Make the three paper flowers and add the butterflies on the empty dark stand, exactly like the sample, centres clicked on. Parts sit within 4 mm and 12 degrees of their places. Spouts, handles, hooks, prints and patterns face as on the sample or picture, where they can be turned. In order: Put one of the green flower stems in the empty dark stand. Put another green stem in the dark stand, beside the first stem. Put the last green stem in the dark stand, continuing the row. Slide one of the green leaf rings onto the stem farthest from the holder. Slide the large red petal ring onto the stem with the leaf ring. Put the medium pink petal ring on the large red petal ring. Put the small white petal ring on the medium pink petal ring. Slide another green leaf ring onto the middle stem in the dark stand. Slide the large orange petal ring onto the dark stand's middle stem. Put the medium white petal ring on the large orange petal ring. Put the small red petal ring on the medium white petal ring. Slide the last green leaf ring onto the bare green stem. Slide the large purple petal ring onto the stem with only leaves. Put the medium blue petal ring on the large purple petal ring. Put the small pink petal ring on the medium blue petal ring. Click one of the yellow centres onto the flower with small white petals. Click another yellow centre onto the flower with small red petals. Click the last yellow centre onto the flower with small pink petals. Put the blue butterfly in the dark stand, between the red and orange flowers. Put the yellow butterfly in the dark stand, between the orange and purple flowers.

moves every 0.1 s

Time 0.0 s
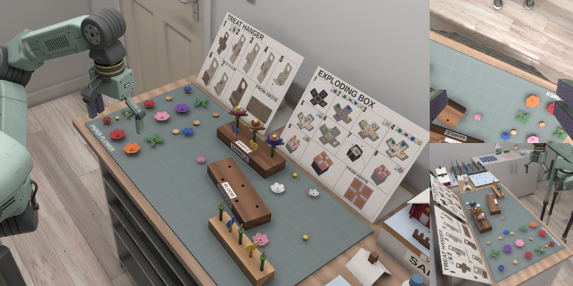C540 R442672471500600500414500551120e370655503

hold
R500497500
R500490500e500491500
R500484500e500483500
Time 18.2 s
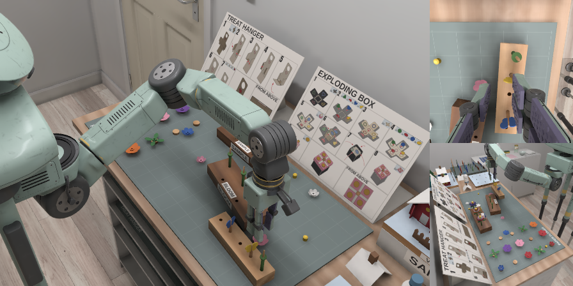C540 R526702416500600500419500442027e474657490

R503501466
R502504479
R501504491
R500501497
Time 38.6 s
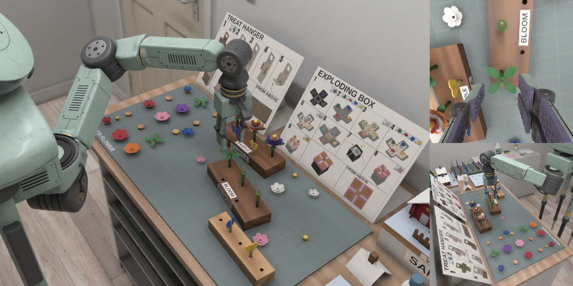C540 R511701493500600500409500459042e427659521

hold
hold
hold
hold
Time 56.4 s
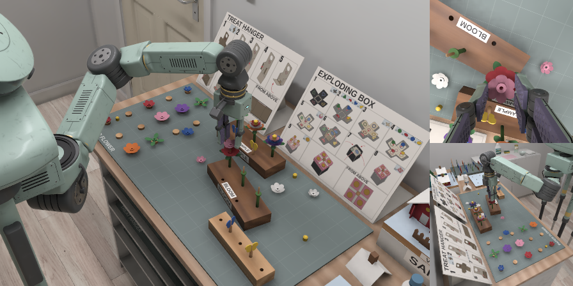C540 R510702493500600500419500558033e429666523

R500509500
R500510500
R500509500500500500514
R500506500
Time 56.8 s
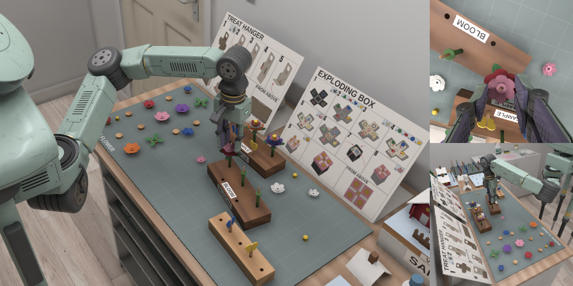C540 R510706493500600500419500558033e429668524

hold
hold
hold
hold
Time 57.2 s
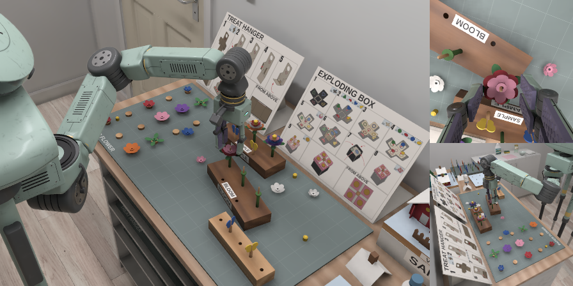C540 R510707493500600500419500558047e429669524

hold
hold
R500501500500504500500
R500502499500508500500
R500503499500511500500
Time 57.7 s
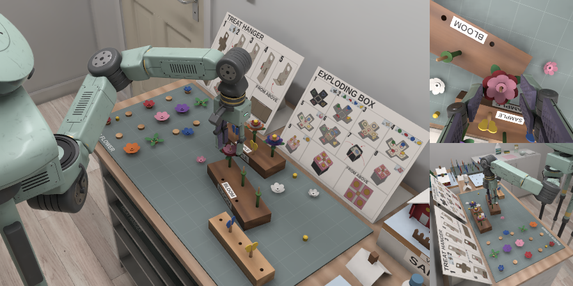C540 R510707493500600500422500562047e429669524

R500502500500510500500e498495499
R500501500500507500500
hold
hold
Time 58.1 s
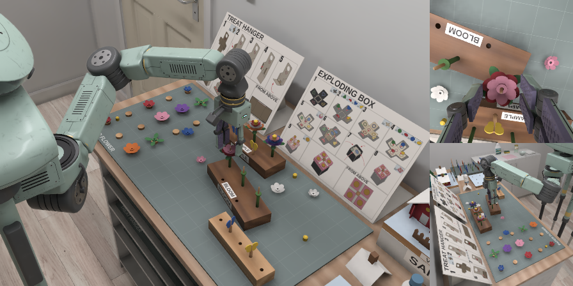C540 R511708493500600500429500570047e429668524

R500500500500499500486
R500500500
R500500500500500500500
hold
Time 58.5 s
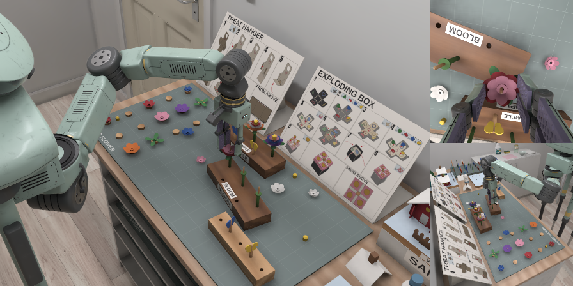C540 R511708493500600500428500570036e429668524

hold
hold
hold
R500499500
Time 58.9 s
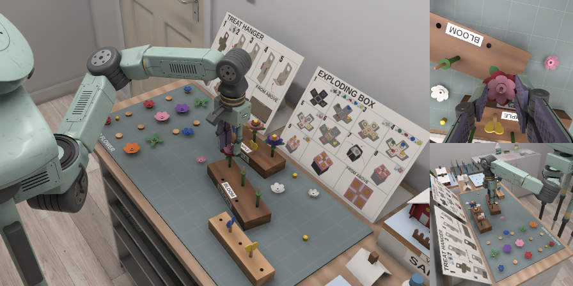C540 R511707493500600500429500570034e429668524

R500497500500499500500
R500498500500496500500
R500499500500492500500
R500500500500490500500
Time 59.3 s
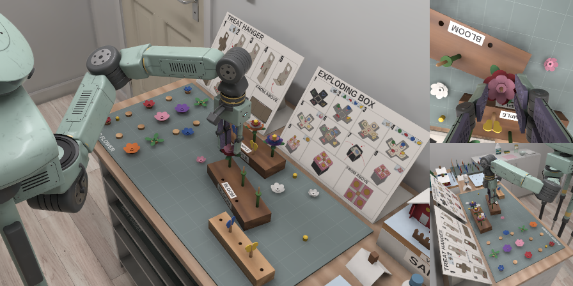C540 R511707493500600500425500566033e428667524

R500500500500490500500
R500501500500494500500
R500502501500497500513
hold
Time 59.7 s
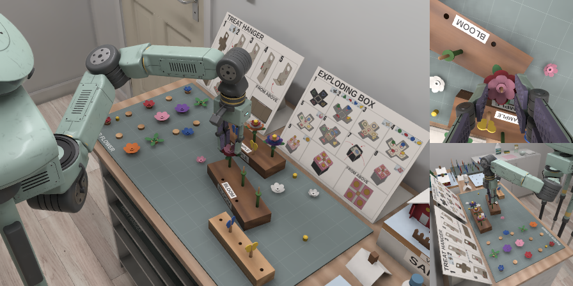C540 R511707493500600500419500558035e428667524

hold
hold
hold
hold
